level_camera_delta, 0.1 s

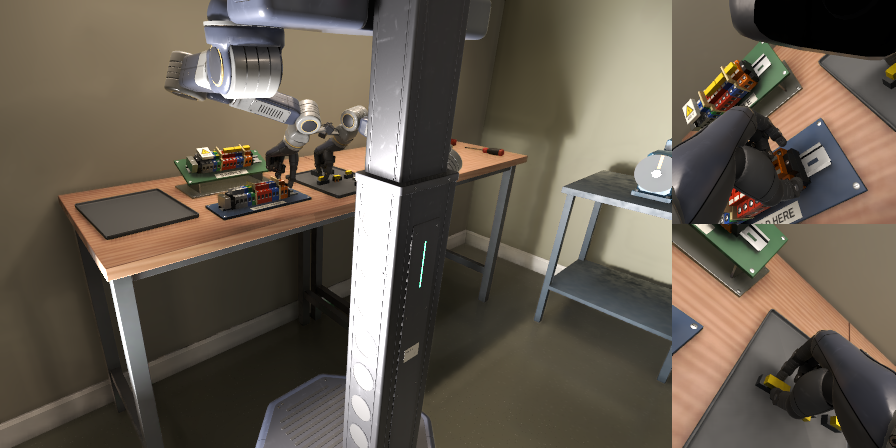R -31 381 1329, -2 100 3, -68 -4 73, 2, tips 15 34 124, 16 59 126, 6 43 74, -10 40 66, -21 39 60. L -145 358 1182, -6 100 -1, 65 4 -76, 28, tips 15 -17 125, 15 -77 125, 6 -43 74, -10 -40 66, -21 -39 59. Base. Camera 1235, 1 39 92, 100 -3 0

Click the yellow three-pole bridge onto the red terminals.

R500499500500500500498t500508497i501491496m500500497r500500497l500500497 L500499500500500500501t500501499i500500500m500500500r500500500l500500500 B500500500
